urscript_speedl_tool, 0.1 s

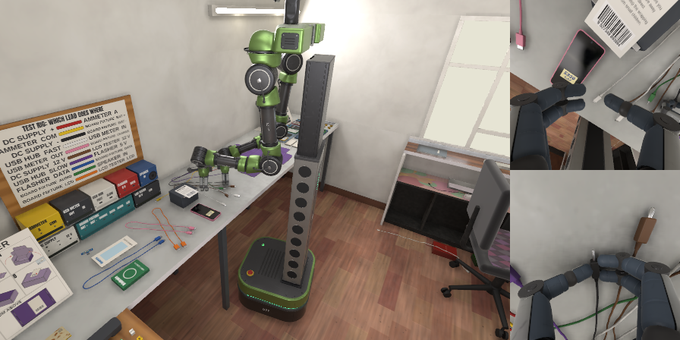R -174 957 1474, -1 100 -4, 17 -4 -99, 6, tips 0 -12 128, 12 12 130, -12 12 130. L -250 833 1228, 2 100 -4, -2 4 100, 23, tips 0 21 129, 12 -20 131, -12 -20 131. Base. Camera 1757, 1 50 86, 100 -2 0

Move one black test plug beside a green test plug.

speedl(in_tool([0.000, 0.000, 0.000, 0.00, 0.01, -0.09]), a=5) # right
rq_move(255) # right
set_thumb([0.000, -0.030, 0.010]) # right
set_index([0.000, 0.020, 0.010]) # right
set_middle([0.000, 0.020, 0.010]) # right
speedl(in_tool([0.000, 0.000, 0.000, 0.00, 0.00, 0.00]), a=5) # left
rq_move(208) # left
set_thumb([0.000, 0.000, 0.000]) # left
set_index([0.000, 0.000, 0.000]) # left
set_middle([0.000, 0.000, 0.000]) # left
set_base([0.000, 0.000, 0.00])
